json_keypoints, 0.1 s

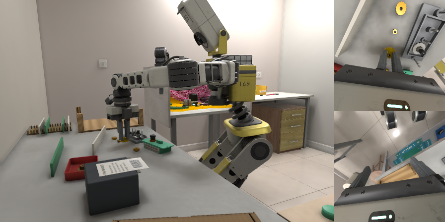R 310 -171 915, 0 0 -100, 0 100 0, 110. L 448 265 780, 0 1 -100, -82 -58 0, 14. Base. Camera 284 1124 1022, 0 -99 -17, -100 1 -2
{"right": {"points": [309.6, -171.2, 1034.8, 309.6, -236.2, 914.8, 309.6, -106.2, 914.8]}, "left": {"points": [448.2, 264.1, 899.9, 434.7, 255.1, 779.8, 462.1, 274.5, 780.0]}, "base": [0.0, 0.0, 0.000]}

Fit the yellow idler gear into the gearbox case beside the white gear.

{"right": {"points": [309.5, -171.3, 1035.1, 309.5, -236.3, 915.1, 309.5, -106.3, 915.1]}, "left": {"points": [443.2, 250.2, 933.9, 431.5, 242.4, 813.8, 455.2, 259.2, 813.9]}, "base": [0.1, 0.0, 0.000]}
